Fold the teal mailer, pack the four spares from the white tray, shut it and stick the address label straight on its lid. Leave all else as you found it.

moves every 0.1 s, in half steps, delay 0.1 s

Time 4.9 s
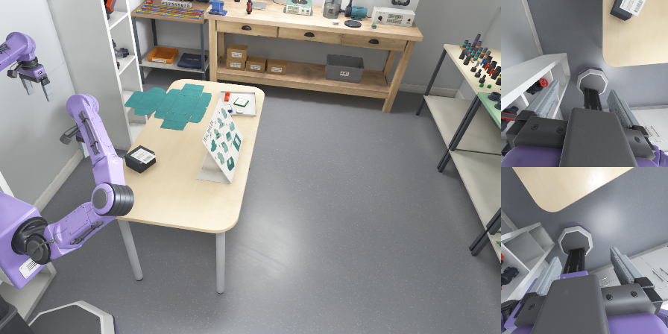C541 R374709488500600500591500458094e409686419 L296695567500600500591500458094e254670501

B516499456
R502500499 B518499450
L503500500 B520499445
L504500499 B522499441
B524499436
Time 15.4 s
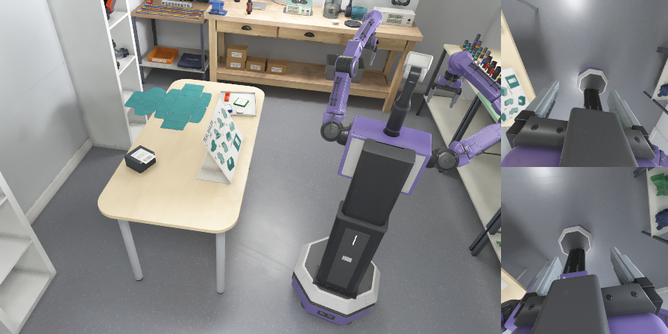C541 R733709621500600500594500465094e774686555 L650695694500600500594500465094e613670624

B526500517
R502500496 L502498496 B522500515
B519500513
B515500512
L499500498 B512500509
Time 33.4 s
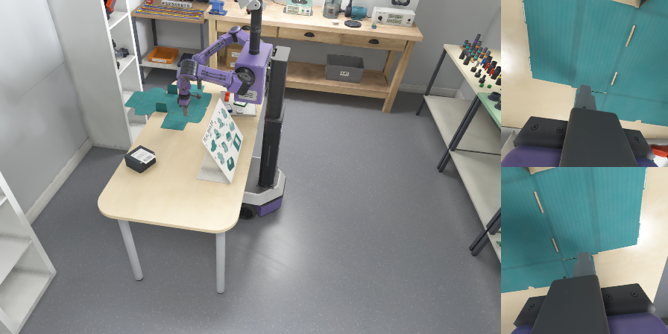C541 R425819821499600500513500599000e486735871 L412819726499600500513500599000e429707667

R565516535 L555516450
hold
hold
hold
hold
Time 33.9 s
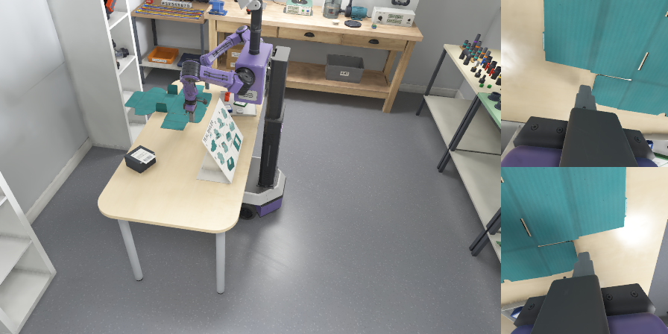C541 R433821825500600500513500599000e494736874 L419821720500600500513500599000e431706662

R502522496 L502522503
R504540492 L505540506
R504546492 L505546506
R501536492 L502534506
R499518488 L501518512
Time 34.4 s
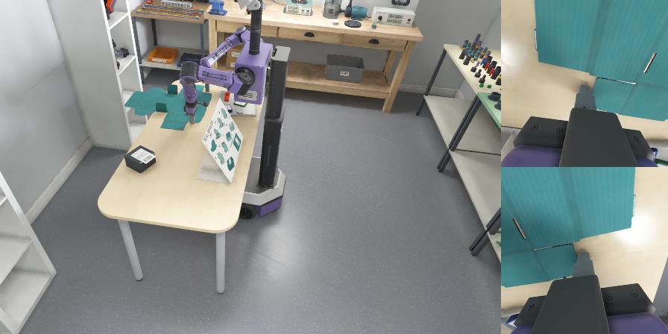C541 R433828824500600500513500599000e492737873 L419828721500600500513500599000e429710666

R498504481 L504504518e494508512
R498494478 L503494520e496502508
R498484484 L501484517
R497472487 L501472514
R499462483 L502462516
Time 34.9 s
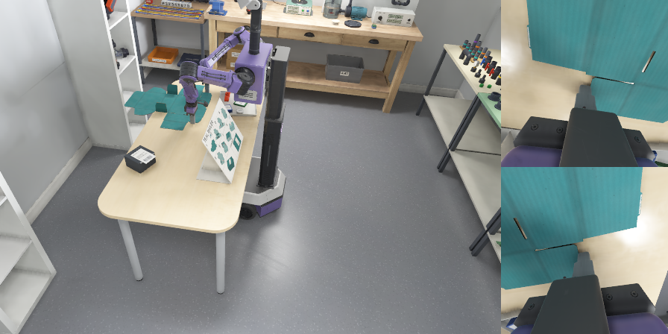C541 R433827823501600502514498599000e490737873 L419827722500600498513502599000e428710667

R500456480 L505458519
R500462480 L504462518
R499486493 L501486504
R502518509 L498516491e499512486
R502540519 L496538482e495528486
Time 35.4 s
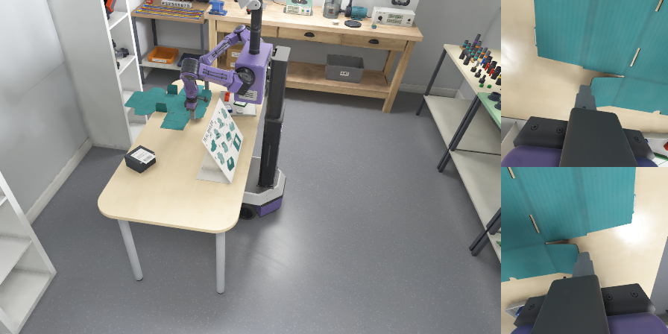C541 R433821822500600501513499599000e491735873 L420821723500600499513501599000e430706667

R502546519 L496546482
R501534504 L498534494
R500514490 L502516509
R499490483 L502488516
R498466481e496494498 L502466519
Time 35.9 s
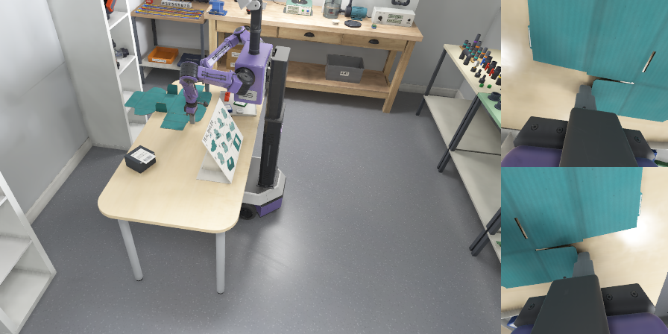C541 R433827823500600500514500599000e491737873 L420827722500600499513500599000e428710666

R498448474e497486500 L504448528
R496438462e494484499 L505438536
R494438447 L509438554
R492446431 L508444569e503476533
R490462416 L511462585e495486552
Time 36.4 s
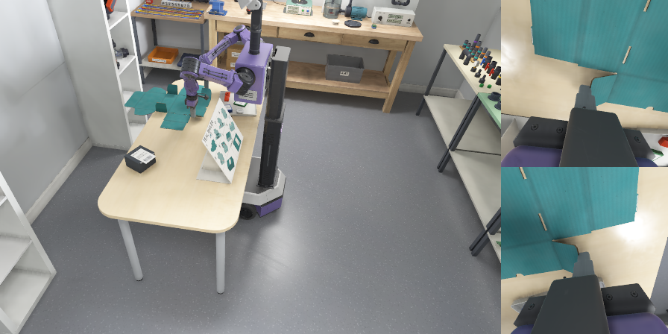C541 R432815816500600501514499599000e488733872 L421815729500600499514501599000e430703669

R487482406 L511482595e489500567
R486500407 L511502595e486510579
R488518410 L512518590e486520582
R491540421 L511540580e484534581
R493558432 L509556567e485544575
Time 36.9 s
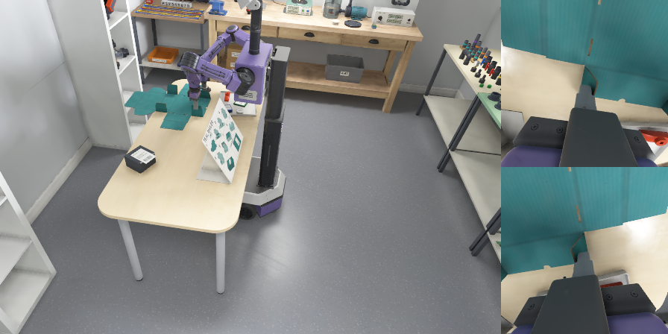C541 R430815798500600501514499599000e474733863 L423815747500600499513501599000e428705685

R494564454 L506564546e487546558
R496558472 L504558528e491538540
L502538509e494526518
R502510499 L502510499
R500466503 L500466497
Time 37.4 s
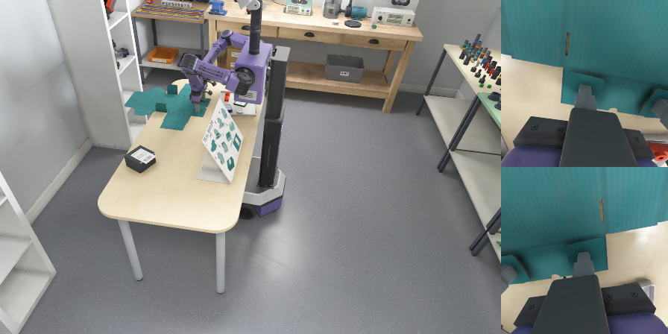C541 R429825791500600500514500599000e468738858 L424825754500600500513500599000e426712693

R497430500498494501500 L502424496
R474426482492466509500e507476509 L509394485e522434453
R451446462485432519500e502502503 L521386471499500496500e525432435
R431468447480406526500e498524497 L538406458498500484500e519454427
R420478440478394530500e494530492 L553436451496500472500e513478432
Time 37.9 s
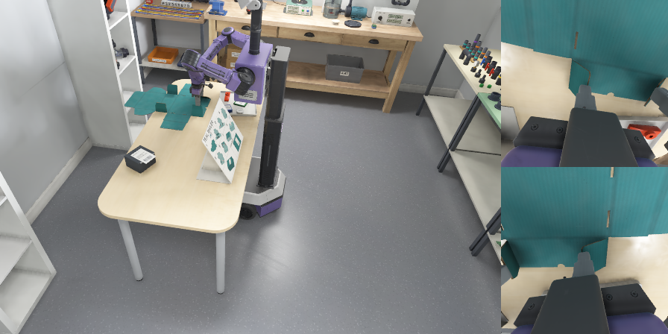C541 R423814787494600493485506599000e469735859 L426807750502600500513500599000e430701684

R417482436476390531500e489534486 L569476449496500475500e507492447
R416488428475390532500e483540478 L573508451497500487500
R418496414475390532500e469546461 L563530461499500508500
R419508399475390532500e460560442 L548538473501500524500
R416518386475392532500e450566420 L527530486503500523500
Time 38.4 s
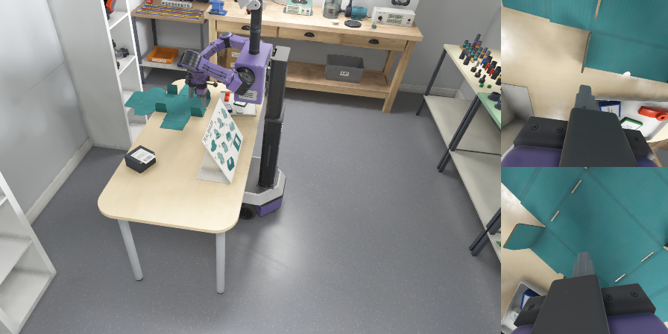C541 R408812774488595471424510564000e466741856 L438806741508600499513500599000e431699677

R420522385476398531500e450568407
R442518413483428524500
hold
R491504482495486506500
hold
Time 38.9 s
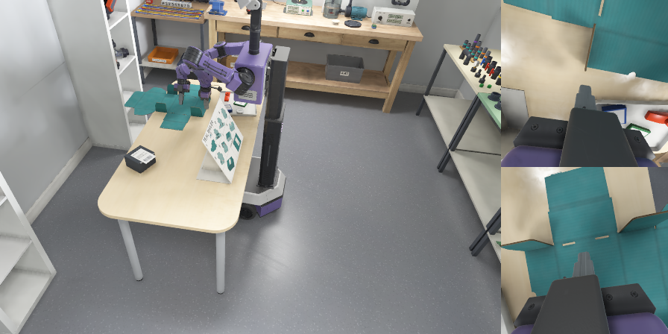C541 R396815756494589454401501514000e458752841 L440809740500600500513500599000e432696681

hold
hold
hold
R499518498500500500540 L496514498
R497536500500500500540 L492526499
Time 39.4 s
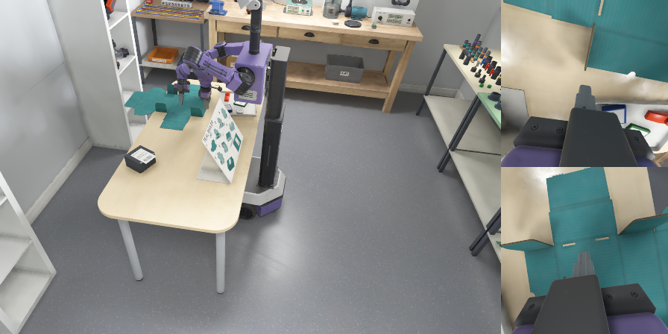C541 R396815756494588453401500513000e458753841 L440809740500600500513500599000e432696681

R497552500500500500540 L492528499
R497554500500502500540 L493520501
R497544500500502500540 L492522499
R500532497500500500540 L492528499
R500522500500500500540 L489530499
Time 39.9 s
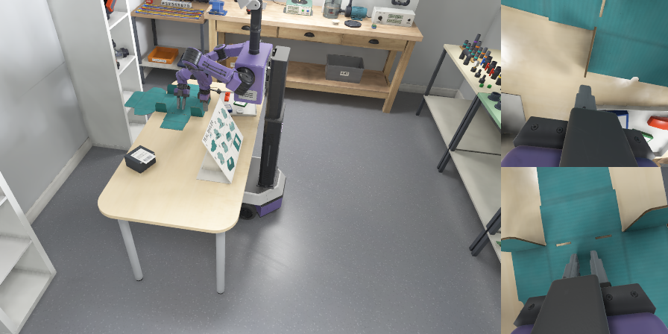C541 R395824756494588453401500514038e458756838 L439814740500600500513500599000e431698682

R500518500501500502540 L486522501
R500518503e501514494 L480506503
R498522501502500499500 L472492504500502500500
R498524501 L468478505
L465472504
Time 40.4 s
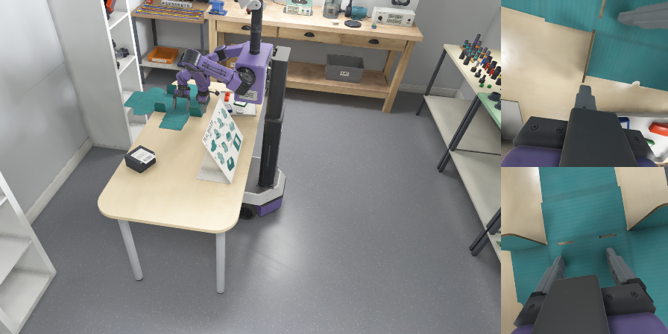C541 R395825756493588453401500514080e458758838 L435816741500600500514500599000e430701683

L464468505500500500500
L459468506
L449468507e503498478
L441470508e501502479
L429476510e498508484
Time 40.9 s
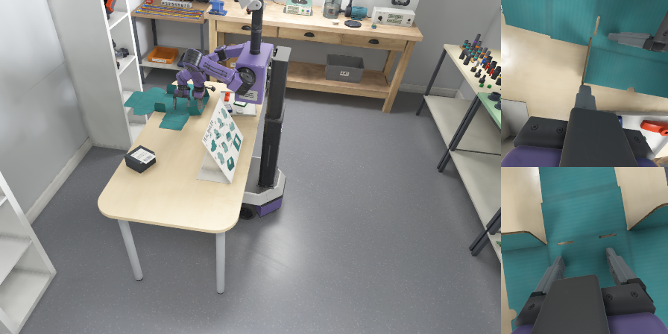C541 R395825756493588453401500514080e458758837 L428809741501600499513501599000e431699679

L420482511e495512491
L413494512e490520497
L411508513e485530504
L413522512
L417528511
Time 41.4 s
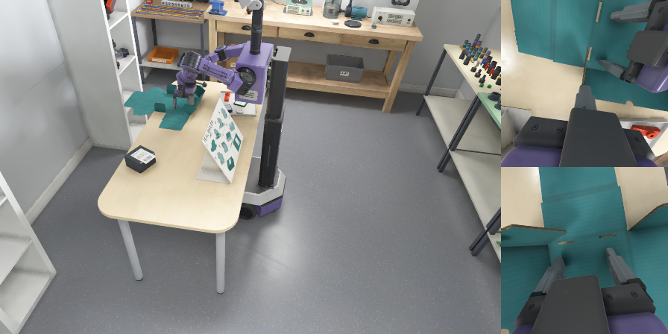C541 R395825756493588453401500514080e458758837 L413805744499600500514501599000e429702678

L435498510
L445462510500500500500e502498499
L429450513502500506500e502496499
L400460515503500510500e496508508
L374486514503500513500e487528523
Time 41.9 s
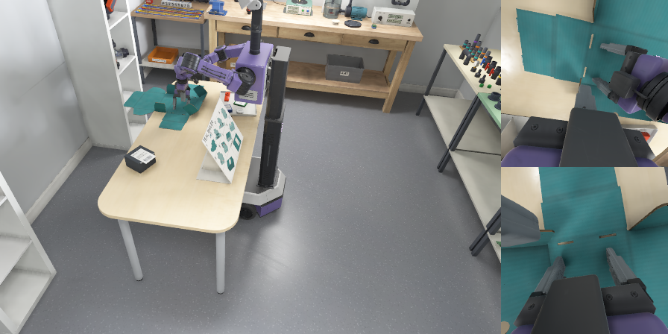C541 R395825756493588453401500514080e458758837 L399800746497600500514500599000e428704679

L363498516501500514500e485538532
L360502515502500516500e484542538
L360502515502500516500e485548542
L360508515504500518500e484556548
L363518516504500518500e486566554
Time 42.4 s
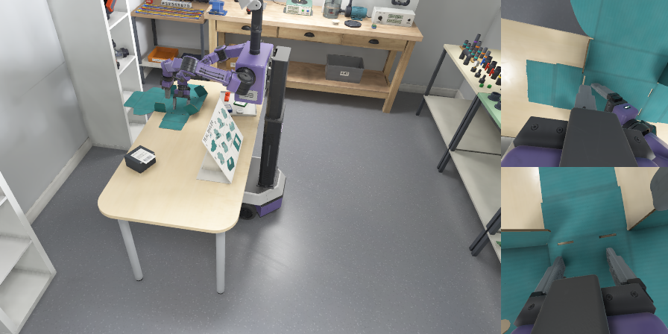C541 R395825756494588453401500514080e458758838 L371799750487599501513500599000e425713687

L368538516503500520500
L381560514503500520500
L416588510502500516500
L454600506501500512500
L491576502
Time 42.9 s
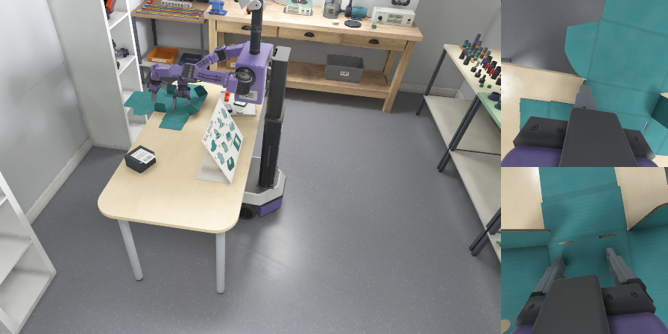C541 R395825756494588453401500514080e458758838 L351811752477597503513500599000e424730699

L514536499
L532508498
L536488497500500500500e497458464
L543482497
L548482496
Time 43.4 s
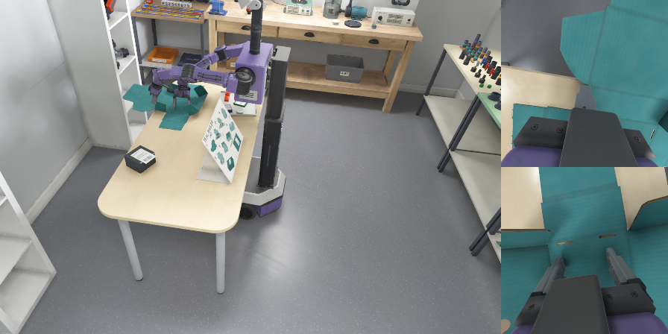C541 R395825756494588453401500514080e458758838 L354811751472596503513500599000e423725695

L555482495
L562484495
L569488494
L576494494
L579504491e511456471
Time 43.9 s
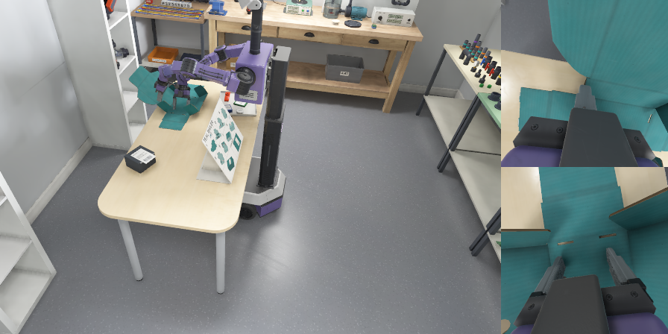C541 R395825756494588453401500514080e458758837 L365805750472596503513500599000e425713689

L582514492e510464474
L581524490e510470480
L575532492e509476488
L553534494e504490495
L530530497
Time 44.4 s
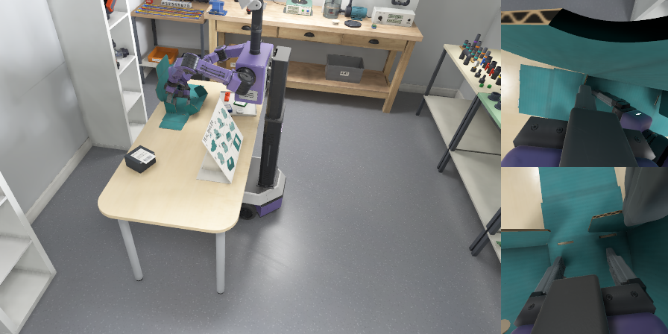C541 R395825756494588453401500514080e458758837 L381807748473596503513500599000e427707686

hold
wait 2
R498516501 L502520499
R499506508 L500522500
R500480538
R505452575506500498500e521468557
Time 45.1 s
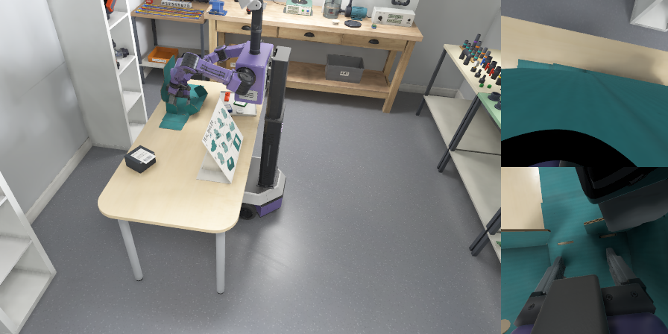C541 R395825756494588453401500514080e458757838 L382808748473596504513500599000e427707686

R521430602516502498500e529446576
R546426611529502495500e533432578 L499520498
R570432610543500494500e533422571
R585438609552500492500e532420561
R593442610555500490500e533422553
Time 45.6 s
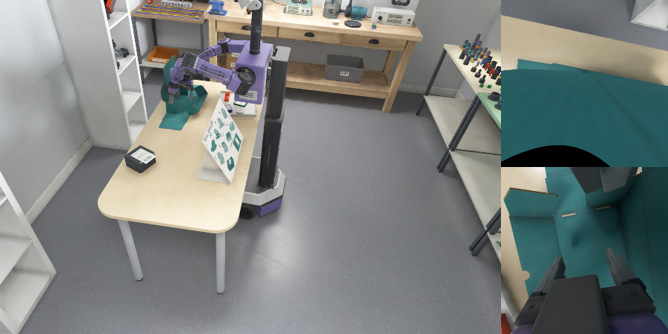C541 R402814774494593465401500515080e463748851 L381808748474596503513500599000e427707686

R591446614555500490500
R576458623544500491500
R554476625531500494500
R525504597e549490540
R499524557e519508515
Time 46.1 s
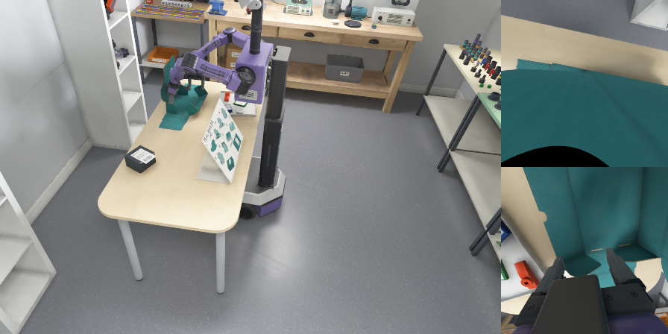C541 R419804797498600497401499515080e472734862 L381808748474596503513500599000e427707686

R467526526e492516493
R441512513e474508480
R430504511e466504473
R427512511e469510473
R432520510
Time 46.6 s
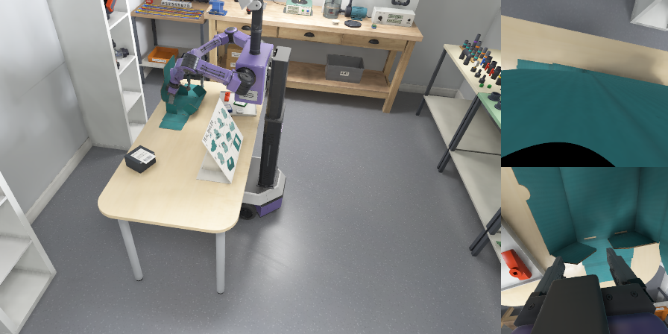C541 R413805805501600500401501515081e471735861 L381808748474596504513500599000e427707686

R436528509
R448536508
R458542508 L500514497
R474540505 L504482489499500496500
R487534503 L512450476498500491500e513474462
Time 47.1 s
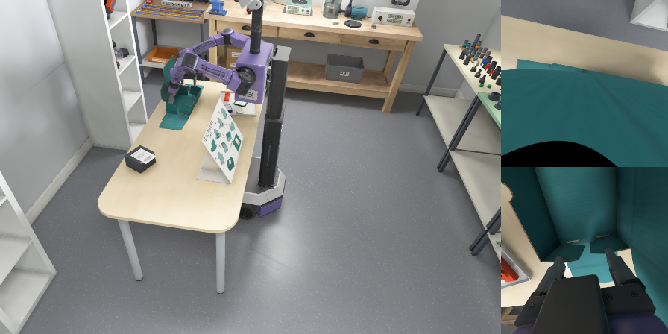C541 R402806806501600500401501515079e466736857 L381808748474596504513500599000e427707686

L522446440497502480500
L532462404495502468500
L533492376495502461500e513508396
L527512362495500464500e514518395
L516526361496500472500e517526401
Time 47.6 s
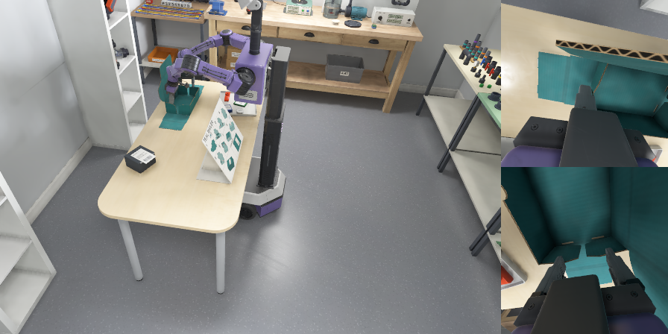C541 R400807807500600500401500515078e466737856 L385801735487599502514500599000e429704673

L503540364496500482500e520530408
R507526499500500500500 L493556371e519536420
L488570380e516542432
L489592405e504550456
L490606432e494556479
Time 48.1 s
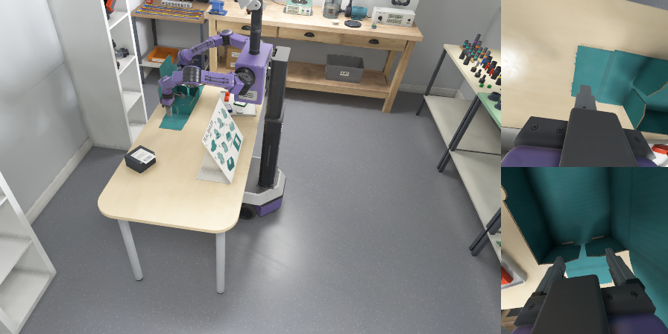C541 R400807807500600500401500515078e466737856 L386810706500600500514500599000e433712652

L495586461
L496550482
hold
hold
L498502501
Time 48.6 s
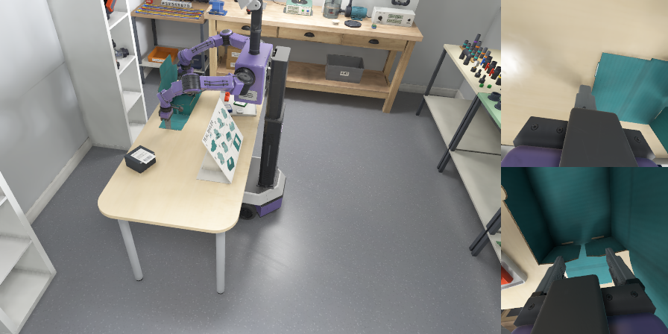C541 R400807807500600500401500515078e466737856 L385823699500600500514500599000e432718652

hold
R506526501500500500494 L498510501
L499522506
L499530506
R503522500 L499528506
L499518511
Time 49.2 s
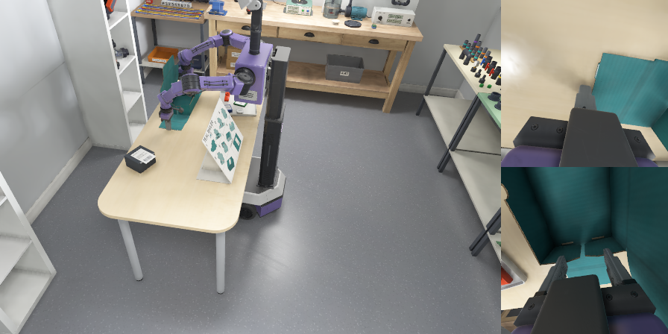C541 R400808807500600500401500515071e466737856 L385826699500600500514500599000e431719653

L502508522
L502496529
L501486524
L500474520
L500464520
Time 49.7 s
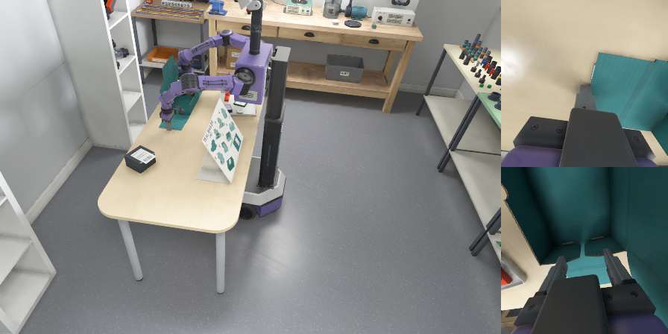C541 R400808807500600500401500514071e466737856 L386827702500600499514501599000e430718656

L500460520507500499500
L500454526514502499500e516488472
L501452534525502496500e521500458
L503450546535500496500
L506454556541500494500
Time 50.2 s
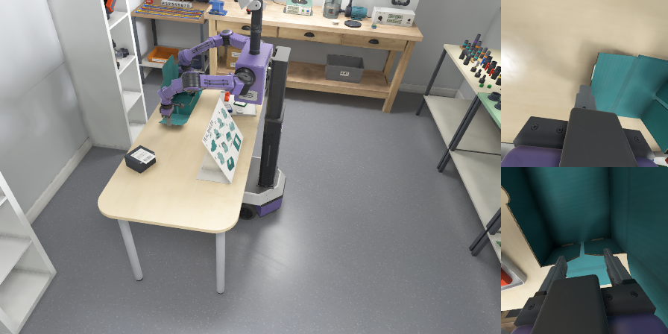C541 R400808807499600500401499515071e466737856 L386818705501600506515494599000e433716650

L507458568548500493500
L511470575549500492500
L509486577551500491500
L507512561545500493500
L501546537536500495500
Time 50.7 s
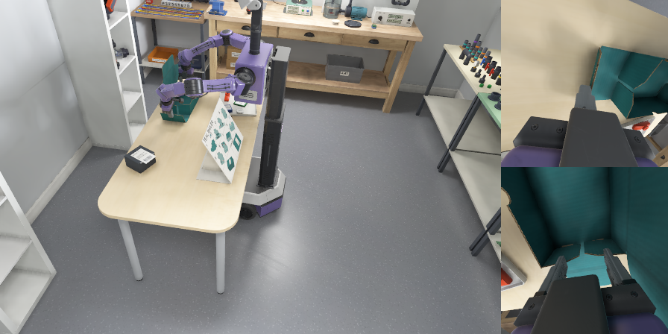C541 R400808806499600500401499515071e466737856 L388811716505594533514466593000e435720645

L499572511
L495586486506498501500e492552503
L496570485496496505500e495532504
L498538504494494512500
L502490522498490520500
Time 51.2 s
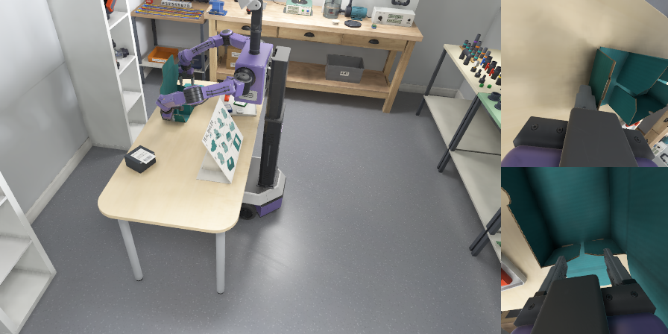C541 R400808807499600500401499515071e466737856 L388823719506588546513453587000e435730644

L502442529502488526500
L503414533501484530500e522428483
L504410545499484531500
L504428548497486528500
L503458536
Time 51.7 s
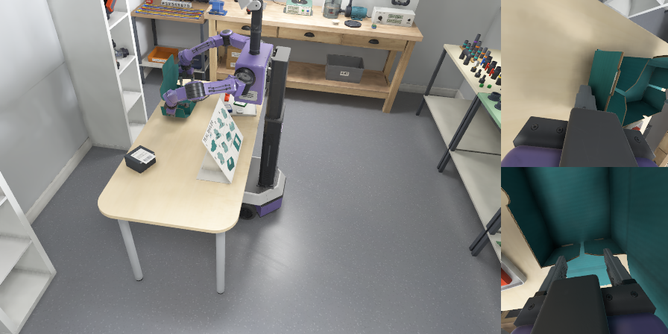C541 R400808807499600500401499515071e466737856 L389813723487588546513456589000e437720642

hold
hold
hold
hold
hold
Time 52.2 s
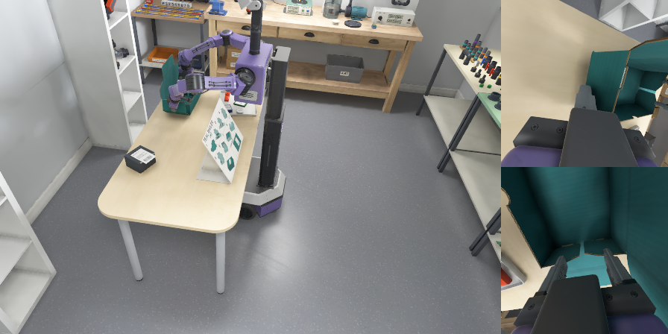C541 R400808807499600500401499514071e466737856 L389808728478587544513458590000e437713645

L498500504500500500540
L497500502500500500540
L498502504500500500539
L498504504
L500500520502500499500
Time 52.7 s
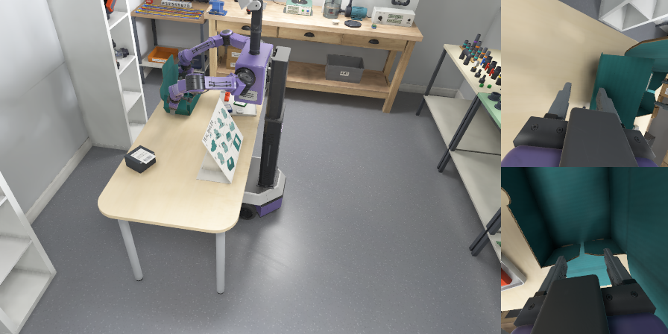C541 R400808806499600500401499514071e466737856 L389807728478587544513458590050e438713644

L507490561509500498500
L513482599510500497500e470486556
L515482617504500499500e461476586
L514492609490502500500
L511508585474502502500
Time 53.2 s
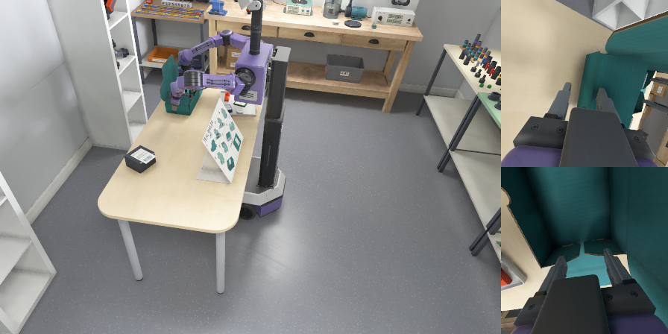C541 R400808806499600500401499514071e466737856 L391805742478585548512454588050e432709656

L505528559461500505500
L502552529454500506500
L496568505451500508500
L495576494449500507500e487510614
L494570489451500508500e491520609
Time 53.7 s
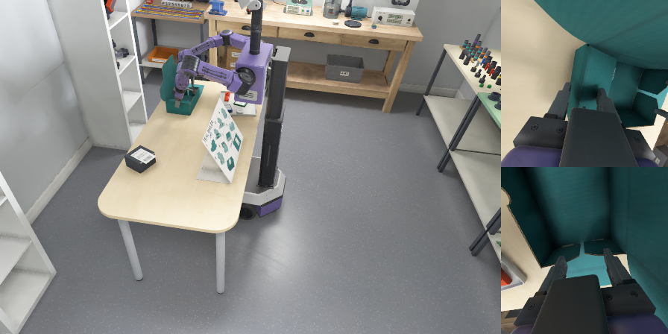C541 R400808807499600500401499514071e466737856 L393812750475594523514480597050e428705682

L495558484452500507500
L495542481459500506500
L496524485472500504500
hold
hold
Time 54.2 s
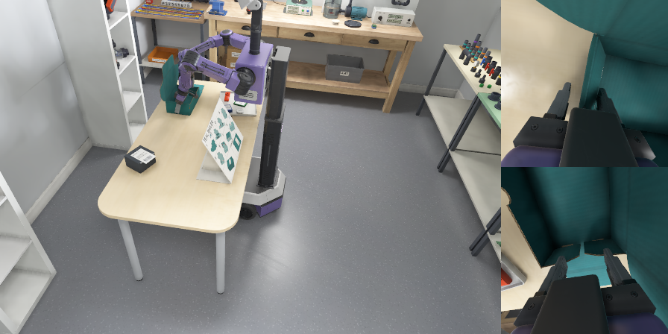C541 R400808807499600500401499515071e466737856 L392821748471596497514507599051e428708696

hold
hold
hold
hold
hold
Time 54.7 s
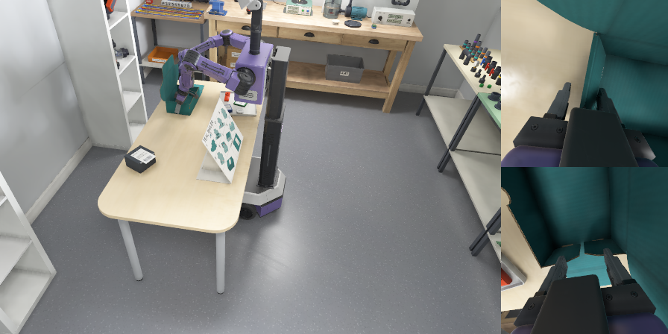C541 R400808807499600500401499515071e466737856 L392821747471596496514508599051e428708696

L496506498502500499460
L496506498504500499460
L496506495509500498466
L497506502513500497500
L498506504510500497500
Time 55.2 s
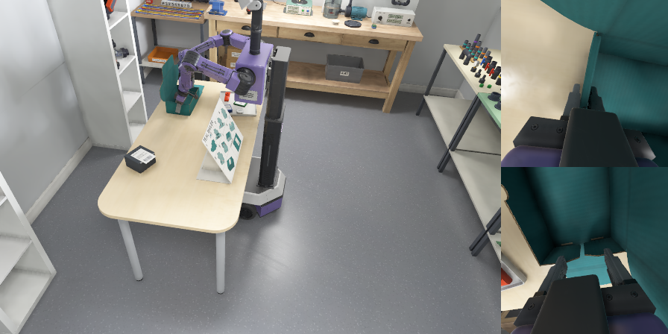C541 R400808806499600500401499514072e466737856 L392822747472596501514503599016e427708693

hold
R502522503
hold
hold
L497506500500500500506
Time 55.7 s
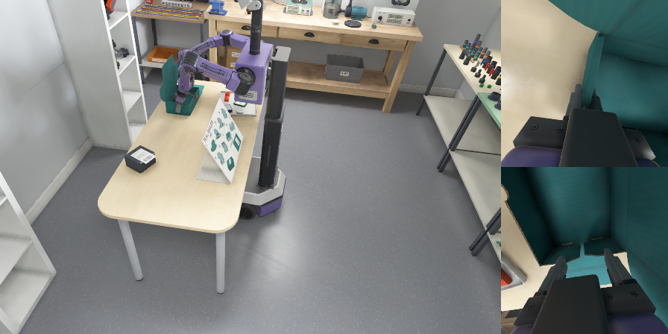C541 R400808806499600500401499514072e466737856 L392822747473596504514500599013e427708691

L497510500
L496518498
L496526495
L496532495
L496536495
